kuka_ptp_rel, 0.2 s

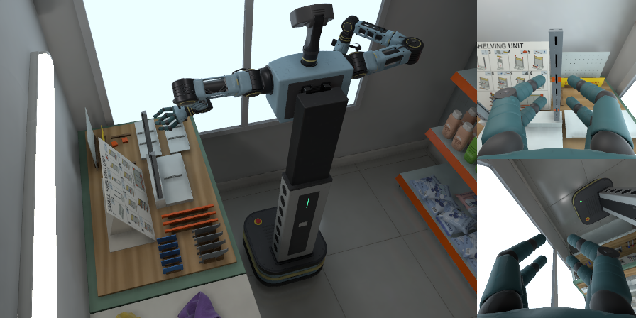R joints 34 94 -29 131 99 -85 -111, 357 -313 345, 6 12 -99, -87 50 1, 30, tips 19 -23 131, 19 24 131, -19 23 131, -19 -24 131. L joints 38 103 -90 129 10 -104 -126, 228 614 276, 0 96 -27, 100 0 -2, 31, tips 19 23 131, 19 -24 131, -19 -24 131, -19 23 131. Torso joints 865. Base. Camera -1281 715 1611, 65 -21 -73, -29 -96 2

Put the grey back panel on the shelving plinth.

R: PTP_REL {A1 -0.11, A2 -1.29, A3 0.21, A4 -0.75, A5 -0.67, A6 -0.93, A7 0.01}
R: GRIP(30.6)
L: PTP_REL {A1 0.16, A2 -0.51, A3 0.25, A4 -0.39, A5 0.18, A6 -0.21, A7 -0.47}
L: GRIP(30.8)
SET_base({forward 11.6, left -1.7, turn_left 0.00})
